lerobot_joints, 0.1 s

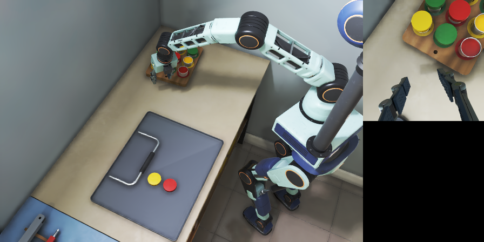R joints -43 54 -15 74 0 43 49, 610 324 878, 27 -7 -96, -24 -97 0, 62. Torso joints 359. Base. Camera -281 912 2072, 45 -35 -82, -62 -79 0
{"j1.pos": -43.3, "j2.pos": 53.6, "j3.pos": -15.3, "j4.pos": 73.6, "j5.pos": -0.2, "j6.pos": 43.0, "j7.pos": 49.2, "grip.pos": 45, "t1.pos": 359.5, "forward.pos": 0.0, "left.pos": 0.0, "turn_left.pos": 0.0}

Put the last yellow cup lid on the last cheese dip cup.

{"j1.pos": -47.0, "j2.pos": 52.7, "j3.pos": -14.5, "j4.pos": 74.5, "j5.pos": 0.7, "j6.pos": 45.8, "j7.pos": 52.3, "grip.pos": 45, "t1.pos": 359.5, "forward.pos": 0.0, "left.pos": 0.0, "turn_left.pos": 0.0}
